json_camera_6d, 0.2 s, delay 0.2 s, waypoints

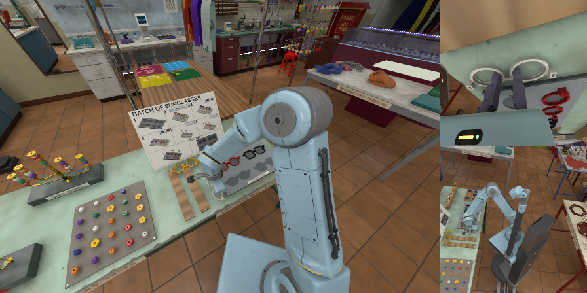R -31 176 671, 0 69 72, -46 -64 62, 21. Base. Head 15 46. Camera 614, 0 -70 -72
{"arm": {"position": [-0.031, 0.176, 0.671], "rotation": [-0.890, 0.328, -0.318, -0.456, -0.642, 0.616], "gripper": 0.021}, "base": [0.000, 0.000, 0.000], "head": [0.258, 0.802]}

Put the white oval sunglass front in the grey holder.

{"arm": {"position": [-0.025, 0.156, 0.653], "rotation": [-0.846, 0.383, -0.371, -0.534, -0.611, 0.585], "gripper": 0.000}, "base": [0.000, 0.000, 0.000], "head": [0.256, 0.802]}
